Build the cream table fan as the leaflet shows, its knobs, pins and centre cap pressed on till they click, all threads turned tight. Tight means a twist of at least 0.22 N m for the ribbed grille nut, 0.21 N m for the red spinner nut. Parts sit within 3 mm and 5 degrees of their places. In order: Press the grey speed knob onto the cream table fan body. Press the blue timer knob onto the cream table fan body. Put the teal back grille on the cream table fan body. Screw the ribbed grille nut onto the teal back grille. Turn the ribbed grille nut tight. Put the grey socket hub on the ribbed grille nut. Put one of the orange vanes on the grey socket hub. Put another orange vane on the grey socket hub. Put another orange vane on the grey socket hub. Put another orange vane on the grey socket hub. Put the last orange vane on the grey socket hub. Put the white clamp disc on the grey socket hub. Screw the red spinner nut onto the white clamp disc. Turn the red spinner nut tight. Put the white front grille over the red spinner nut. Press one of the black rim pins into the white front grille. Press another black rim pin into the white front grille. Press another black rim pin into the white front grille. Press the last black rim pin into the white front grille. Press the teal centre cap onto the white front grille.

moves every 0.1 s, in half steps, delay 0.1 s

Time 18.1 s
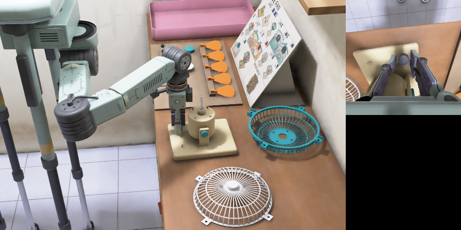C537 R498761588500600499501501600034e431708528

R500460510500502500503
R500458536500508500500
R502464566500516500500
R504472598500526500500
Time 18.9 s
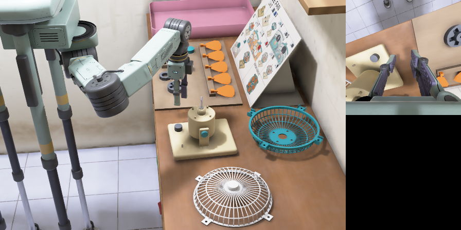C537 R499749620500600499529501596037e462691541

R504496634502536500500
R504500632502536500500e606482600
R506502634502536498500e602496608
R506504632502536498500e596514614
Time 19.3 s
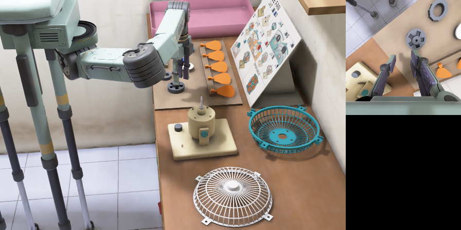C537 R500748648499600499553501585037e485685563

R504506634502536500500e584512622
R504512632502534500500e566502624
R506514632502534498500e550494628
R506520628502534498500
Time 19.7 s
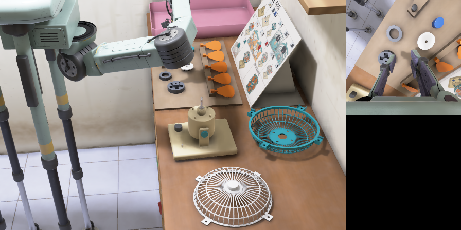C537 R501750677499600499574501568037e501685591

R506524614502532500500
R504528588502524500500
R504526554502514498500
R504518526502508498500
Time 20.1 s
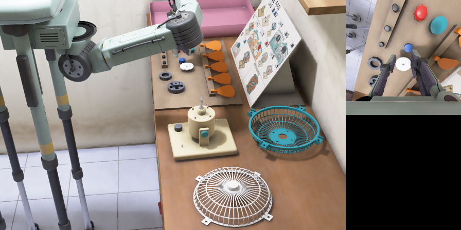C537 R501755699499600499586501551037e505687611

hold
R502500500
hold
hold
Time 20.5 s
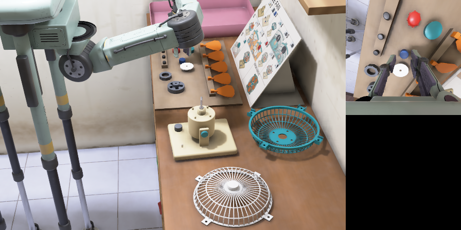C537 R502757701500600500587500549037e505687611

hold
R502514502
R502528504
R502532502
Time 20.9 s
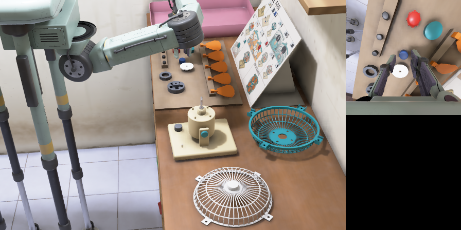C537 R502759702500600500587500549037e506689612

R500528500
R500520500
R500514500
hold
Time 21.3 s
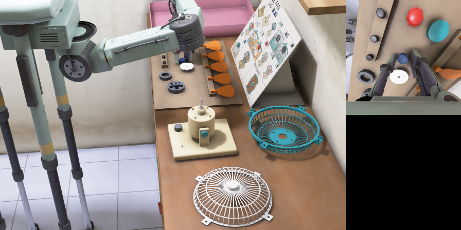C537 R502764702500600500587500549037e507691612

hold
R500500500500500500463
hold
hold
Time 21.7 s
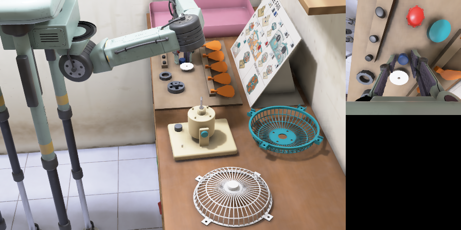C537 R502765702500600500587500549031e507691612

hold
hold
hold
hold
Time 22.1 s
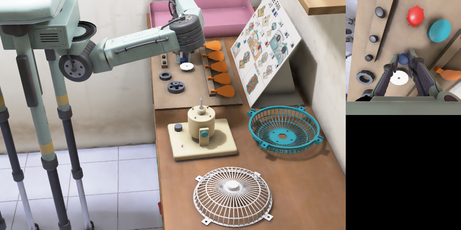C537 R502765702500600500587500549024e507691612

hold
hold
hold
R500476490500502500500
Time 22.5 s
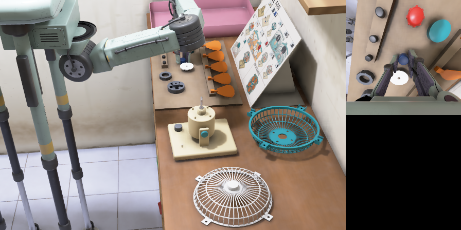C537 R502765702500600500587500549024e507691612

R500450476500504500500
R500432448500510500500
R500424420500516500500e484490418
R500426398498520500500e478498398
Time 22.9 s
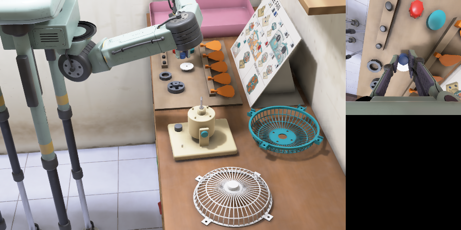C537 R502751691501600501590499543024e504686600

R500434388498522502500
R500440382498522502500
R500446380498524502500
R502452376498524502500
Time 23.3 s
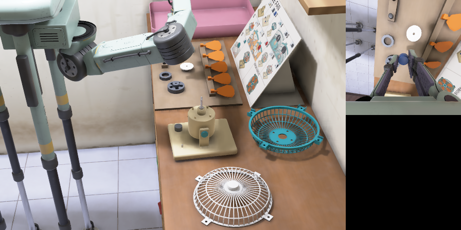C537 R502737666500600501596500527024e493682575

R500456376498524500500
R500460372498526500500
R500464372498524502500
R500468372498524502500e400502416
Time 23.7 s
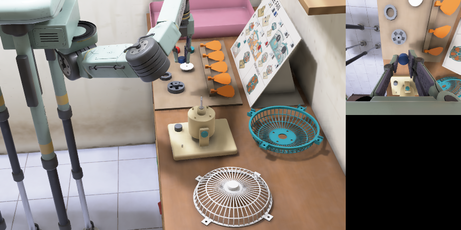C537 R502728638500600501600500509024e474683553

R500474372498526502500e394500426
R500478370498526500500
R502482366498526500500
R502490366498526502500e398514454
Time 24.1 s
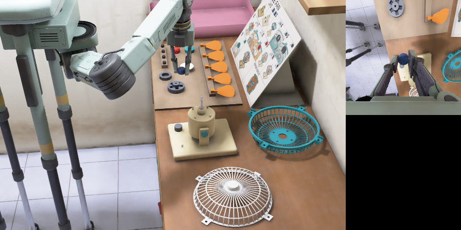C537 R502723610500600500600500490024e452686538

R500498366500526502500e384494466
R500510370500526500500e390490478
R500522370498526500500e408510480
R500542386498522500500e434532482
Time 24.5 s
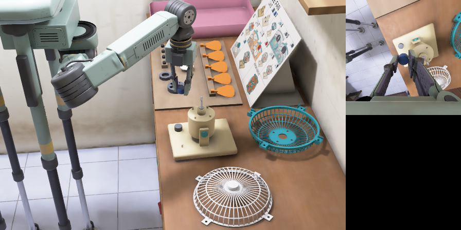C537 R501725582500600501596501471024e429687532

R502564404498518500500e438512492
R502584436498512500500e454512494
R500590464498506498500e474528492
R500578486498502498500
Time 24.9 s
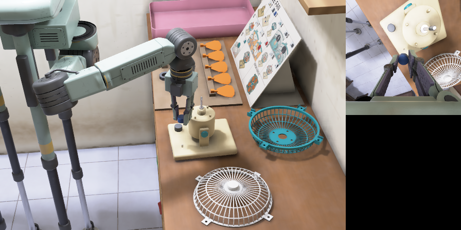C537 R501742567499600500592501462024e419692530

R500556496
R500530502
R502512502
hold
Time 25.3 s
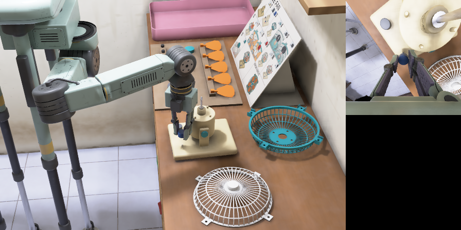C537 R501750566500600500592500461024e419695529

R500500500
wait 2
R500512502
R498526502
R498530502
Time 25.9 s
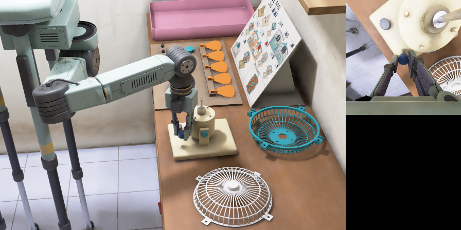C537 R501751566500600500592500461024e419696529

R500530500
R500524500
R500518500
R500516500
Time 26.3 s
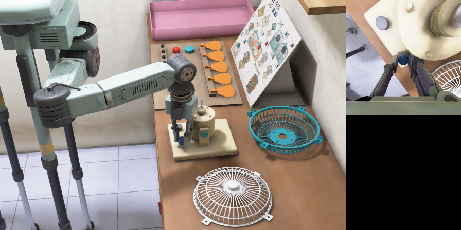C537 R501757567500600500592500462024e419699529

R500518500
R500518500
R500518500
R500518500
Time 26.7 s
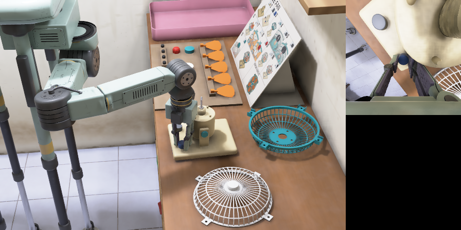C537 R501761566500600500592500462024e419700528

R500524500
R500524500
hold
hold
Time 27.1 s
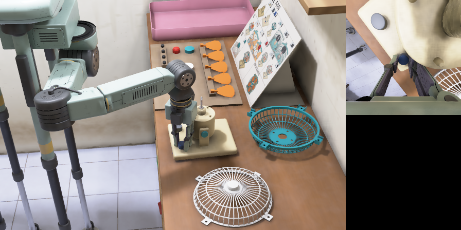C537 R501761566500600499592499462024e419701528

R500510500
R500500502
R500498502
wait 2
R500498500502500500510
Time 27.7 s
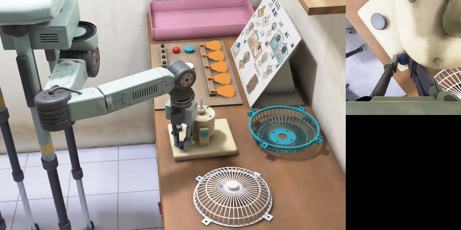C537 R501761566500600499592500462024e419700528

hold
R500498500
hold
hold
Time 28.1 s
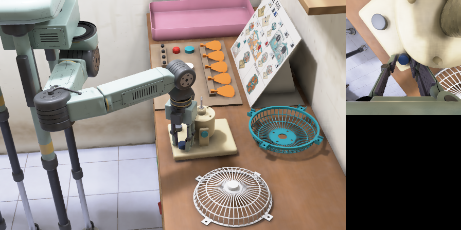C537 R501761566500600500592500462034e419701528

hold
R500474500
R502444500498502500500
R504414500498506500500
R510390502500512500488
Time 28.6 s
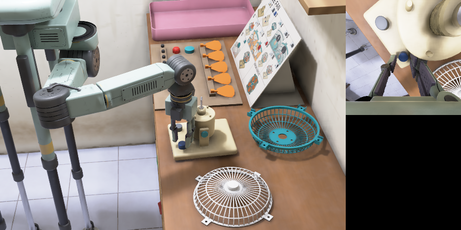C537 R501752567500600500592500460034e419695530

R518384502502522502500
R526388504500532502500
R536400506500544500500
R546418506500556500500e552464518
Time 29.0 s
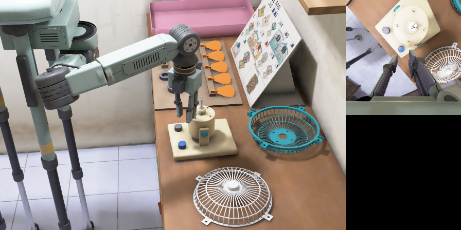C537 R506727567500600500582500443022e424681534

R554446506500566500500e564488512
R560472508500574500500e566496512
R562494508500578500500e558490516
R562510508500578500500
